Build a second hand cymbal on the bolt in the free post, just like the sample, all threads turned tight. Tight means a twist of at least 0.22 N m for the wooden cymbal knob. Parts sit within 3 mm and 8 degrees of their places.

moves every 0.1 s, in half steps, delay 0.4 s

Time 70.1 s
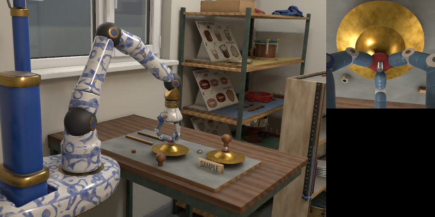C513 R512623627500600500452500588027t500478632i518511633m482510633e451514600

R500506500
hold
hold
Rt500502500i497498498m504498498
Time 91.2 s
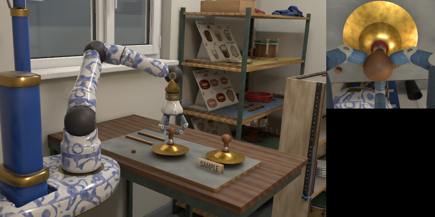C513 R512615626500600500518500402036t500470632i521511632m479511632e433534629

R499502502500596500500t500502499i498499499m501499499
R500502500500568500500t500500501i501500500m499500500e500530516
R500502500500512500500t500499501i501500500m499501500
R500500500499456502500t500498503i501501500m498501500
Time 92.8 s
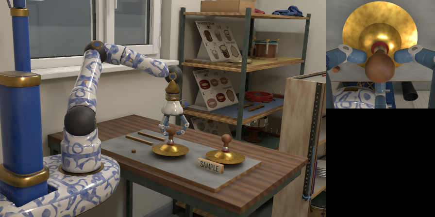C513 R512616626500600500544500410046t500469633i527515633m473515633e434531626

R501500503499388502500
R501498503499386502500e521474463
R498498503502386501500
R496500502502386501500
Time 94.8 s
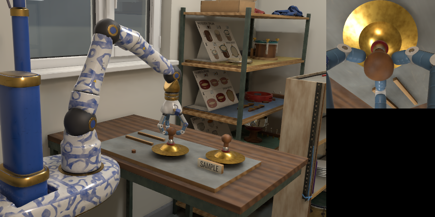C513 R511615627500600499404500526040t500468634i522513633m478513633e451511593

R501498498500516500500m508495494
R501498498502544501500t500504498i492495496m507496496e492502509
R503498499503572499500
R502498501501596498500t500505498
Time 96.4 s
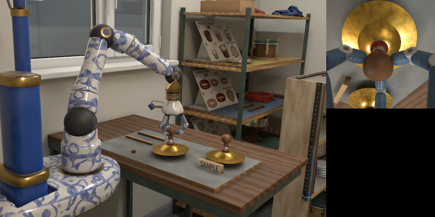C513 R513616627500600500571500570035t500470633i521512632m481511632e444516606

R499500497500614500500e481532542
R499500497500614500500
R498498499498614499500
R497498498498614499500e484540541
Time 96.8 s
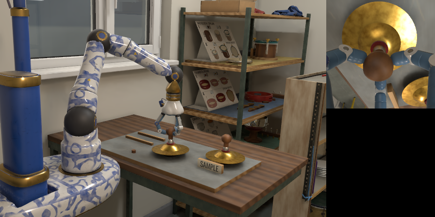C513 R513616627500600500600500492035t500470633i521512632m481511632e440521614

R497500498500612500500i490495495m507496497
R498500499500612500500
R498500499500614500500e489546535
R498500499500614500500
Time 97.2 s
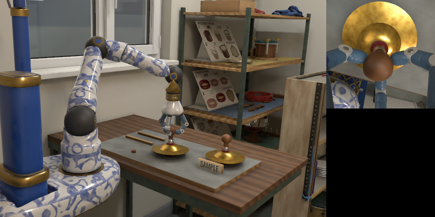C513 R513616626500600500566500425035t500470633i521512632m481511632e436528623

R497500501500614500500
R497500501500612500500e495546529
R500500500500602500500t500503499i495497498m504498498
R500500500499584502500t500500501i499500500m501500500
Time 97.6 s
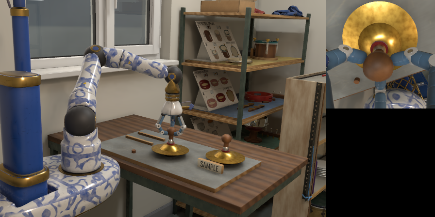C513 R512616626500600500476500403035t500470633i520512632m481511632e433537631

R500500500499542502500t500499501i501500500m499500500
R501500498500482500500t500499501i501501500m499501500
R501500498500434500500t500498503i502501500m498501500e500478488
R502500497500402500500t500497504i502501499m498501499
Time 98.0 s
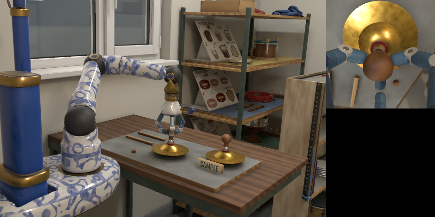C513 R511616626500600501414501449035t500470633i521513632m481511632e432547637

R503498499500390500500t500498503i503501499m498501499e503460474
R503498499500388500500t500501499i502501500m498501499
R503498499500388500500t500502497e508458470
R503498499500386500500t500503496m500501500
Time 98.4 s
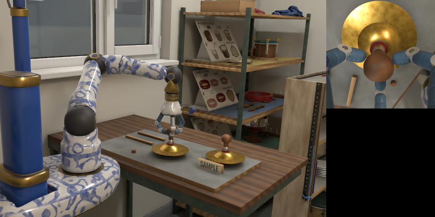C513 R512616626500600500427500431040t500468635i523514633m478512633e432546637

R503498499500386500500t500501498i504502502m496503501e510460466
R502498501500386500500t500500499i504502501m495503502
R502500501500388500500t500499500
R502500501502386501500t500499500e515462460
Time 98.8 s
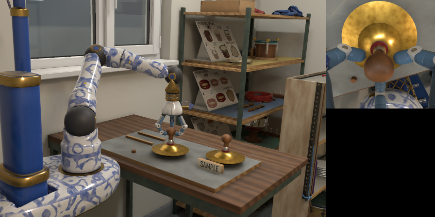C513 R512616626500600500494500400043t500468636i525515632m476513632e433537631

R501498503502386501500t500499500
R502498504500388500500
R501498503500388500500e516472463
R499498502500386500500
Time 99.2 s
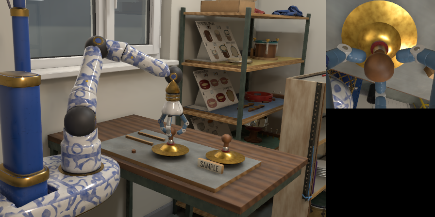C513 R512616626500600500579500439049t500468633i528517634m472516634e436527622

R499500502500388500500
R499500502500388500500e519480467
R499498502500386500500
R499498502500386500500
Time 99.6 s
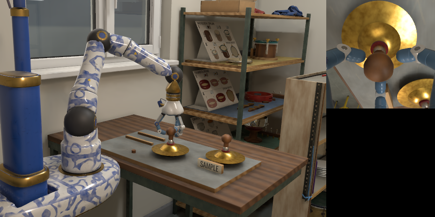C513 R513616627500600500599500511050t500468633i529517634m471516634e440520614

R498500499500388500500
R497500501500388500500e514490476
R497498501500388500500
R497498501500386500500
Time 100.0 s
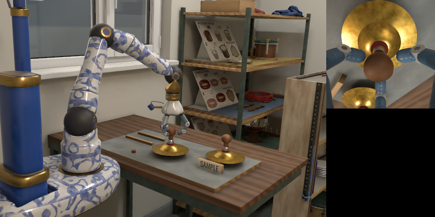C513 R512616627500600500547500588050t500468633i529517634m471516634e444515605

R498498499500388500500t500505499i495497499m504498499
R499500497500388500500e510496483
R499500497500396500500
R498500499500414500500t500497501i495497500m504498500
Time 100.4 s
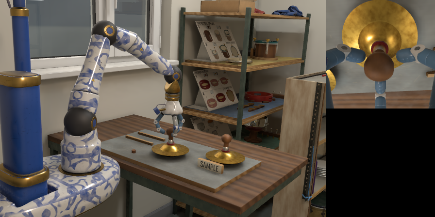C513 R512616627500600500463500593050t500468633i529517634m471516634e447512599

R498500499500442500500t500496501m505497500
R500498500500476500500i498499500
Ri501500499m505497499
R500500500500500500500t500501499i497498498m502499498
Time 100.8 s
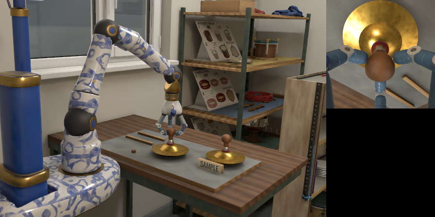C513 R512616627500600500408500538041t500471633i524514633m475514633e450511594

Rt500504498i493496496m505497496
Rt500507497i490494495m508495495
Ri490494495m509495495
R500498500500518500500
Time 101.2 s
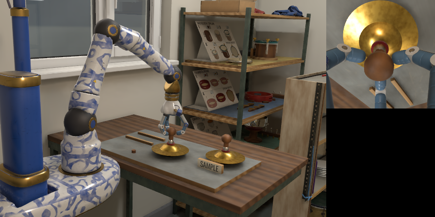C513 R511616627500600501402500521040t500468634i523513633m479512633e451511593

R500498500498546499500
R500498500498576499500
R502498501500600500500i491496495e488506521
R502498501500612500500
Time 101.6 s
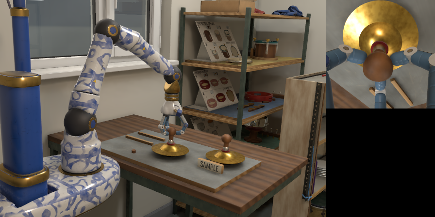C513 R511616627500600500403500522035t500470633i521512632m480511632e451511593

R502498501500612500500
R502498501500614500500
R502498501500614500500e483510530
R503498499501616498500
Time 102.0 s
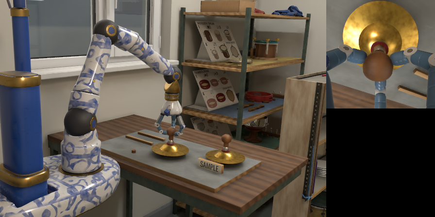C513 R512616627500600500434500575035t500470633i521512632m480511632e449512596

R501498498501612498500
R501498498500614500500e481516533
R501498498500614500500
R501498498500612500500
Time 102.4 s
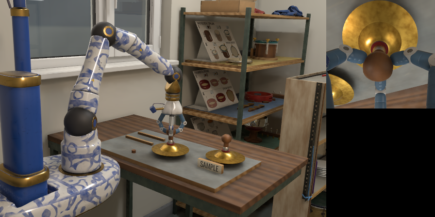C513 R512616627500600500505500600035t500470633i521512632m480511632e446514601

R500498496500614500500e480524539
R499500497498616499500
R498500499498612499500
R499498497501612498500e480532539
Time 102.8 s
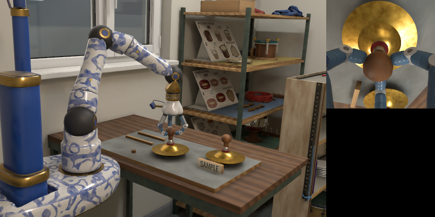C513 R512616627500600500585500552035t500470633i521512632m480511632e442517608

R499500497501614498500
R497500498498614499500
R498498499500612500500e485540540
R498500499500616500500
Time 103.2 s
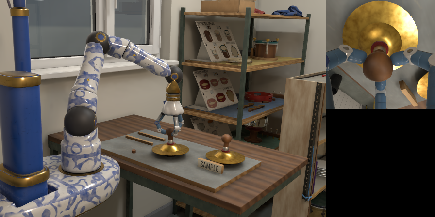C513 R512616626500600500595500468035t500470633i521512632m480511632e438523617

R497500498498616499500
R498500499498614499500e489544535
R498500499500616500500
R497500501500612500500e495546529
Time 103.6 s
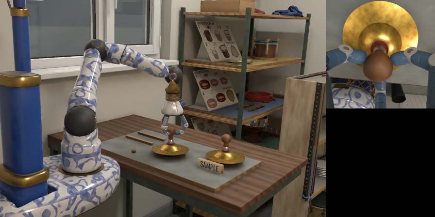C513 R512616626500600500536500407035t500470633i521512632m480511632e434531626

R497500501498614499500m508496496
R497498501498602499500t500502499i496498498m504498498
R500498500500584500500t500500501i499500500m500500501
R500500500500536500500t500499501i501500500m499500500
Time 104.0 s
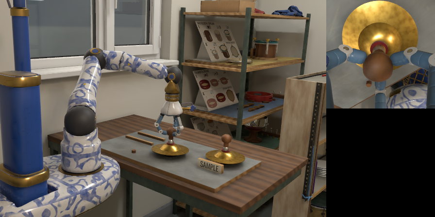C513 R512616626500600500452500412035t500470633i521512632m480511632e432540633

R501500498500476500500t500499502i501501500m499501500e501496498
R501500498500430500500t500498503i502501499m498501499
R502500497500402500500t500497504i502501499m497502499
R501498498501388503500t500499502i502501499e505458475
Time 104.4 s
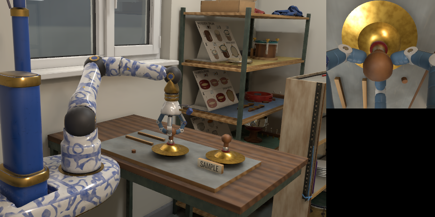C513 R511616626500600500408500462037t500469633i521512633m479512633e432548638

R503498499499386502500t500501498i502501500
R503500499500386500500i505503502m495503502
R503498499502386501500t500501497e507458467
R503498499500386500500
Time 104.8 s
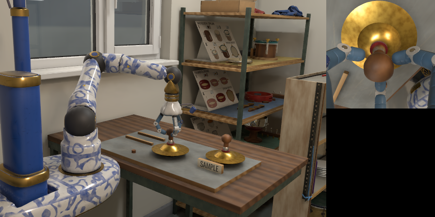C513 R512616626500600500442500418043t500466637i524513632m477513632e432544635

R502498501500388500500
R502498501500386500500t500499500e514460462
R503498502500388500500
R501500503499388502500
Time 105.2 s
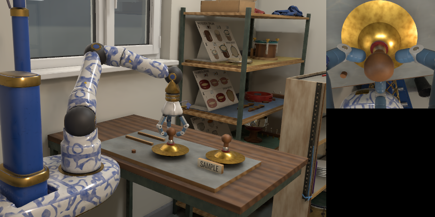C513 R512616626500600500515500401047t500468634i527516633m473515633e434535629

R501500503499388502500e519468462
R501498503502388501500
R501498503502386501500e518472460
R499498502500384500500
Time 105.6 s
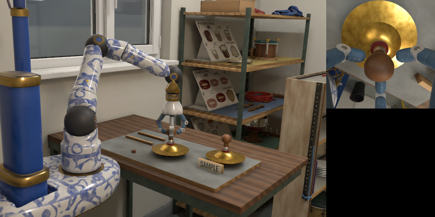C513 R512616626500600499590499457050t500467634i529516634m472516634e436526621

R499500502500388500500
R499500502499388502500e518482469
R499498502499388502500
R497498501500388500500
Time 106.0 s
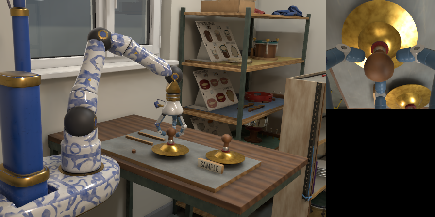C513 R513616627500600500591500541050t500467634i529516634m472516634e441519612

R498498499500386500500e513488473
R497500501499388502500
R497500501499388502500i499500499m500500499
R498498499500388500500t500505499i496498499m504498499
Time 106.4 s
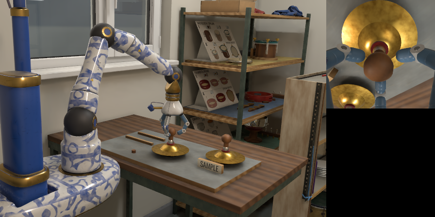C513 R512616627500600500528500596050t500467634i529516634m472516634e445515604

R498498496500388500500
R498500499499400502500i496498499e508496486
R498500499499418502500t500497501i495497500m505497500
R498500499500448500500
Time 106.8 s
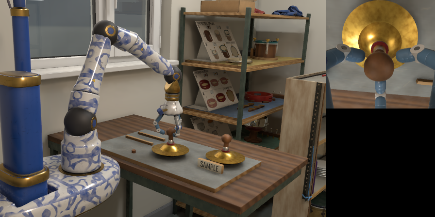C513 R512616627500600499445501584049t500467634i528516633m472516633e448512598

R501500498500480500500t500497500i496497500m505497500
Rt500499499i499499499m501500499
Rt500503498i496498497m504498497
R500498500t500506498i493496496m507496496
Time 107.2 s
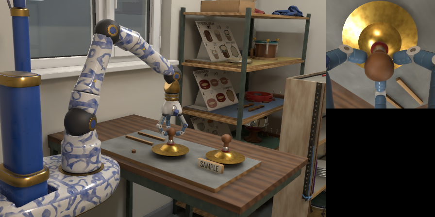C513 R511616627500600499404500529040t500469634i523514633m477513633e450511594

Rt500507498i491495495m509494495
R500498500502506501500t500506498i491495495
R500498500503532499500m508495495
R501498503503560499500
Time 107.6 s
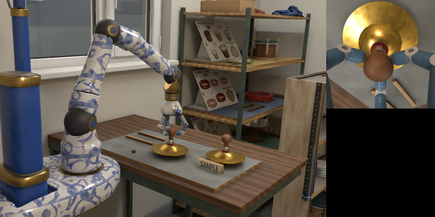C513 R511616627500600499403500525038t500469633i522512632m479512632e451511594

R501498503500586500500e488504516
R501498503500604500500
R501498503500612500500
R502498501502616501500e486508524
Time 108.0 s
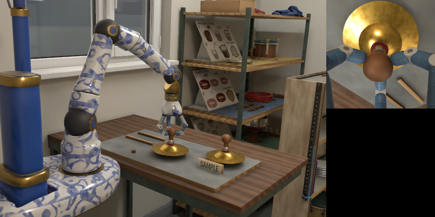C513 R511616627500600500409500541036t500470633i521512632m480512632e450511594

R502498501502614501500
R502498501500614500500
R503498499500614500500e483512530
R503498499500612500500
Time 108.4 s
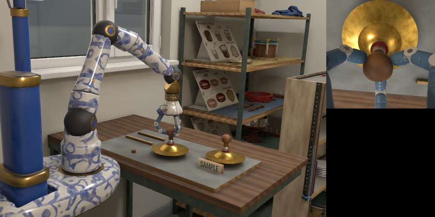C513 R512616627500600500464500593036t500470633i521512632m480512632e448512597

R501498498500612500500
R501498498501612498500e480518535
R501498498500614500500
R501498498500612500500
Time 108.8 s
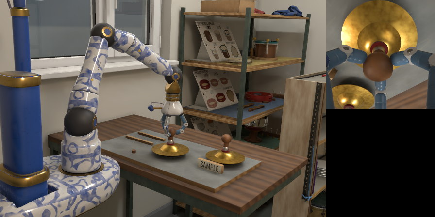C513 R512616627500600500548500588036t500470633i521512632m480512632e445515604

R500498496500612500500e478528538
R499498497500614500500
R498498499500614500500
R499500497501614498500e482536540
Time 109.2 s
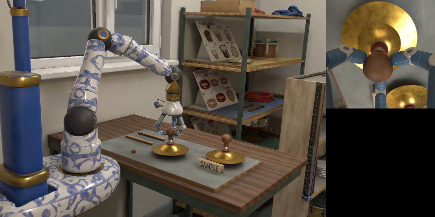C513 R513616627500600500598500520036t500470633i521512632m480512632e441519612

R498500496500612500500
R497498498500612500500
R498500499500612500500e486544538
R496500500500614500500
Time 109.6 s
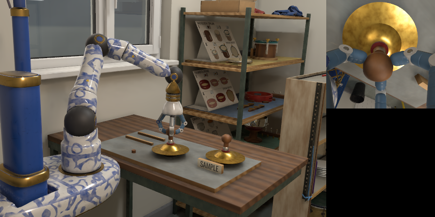C513 R513616626500600501579500438036t500470633i521512632m480512632e437525620

R496500500499612502500
R497500501499612502500e495546534
R497500501500612500500
R497500501500610500500t500504498i494497497m505497497
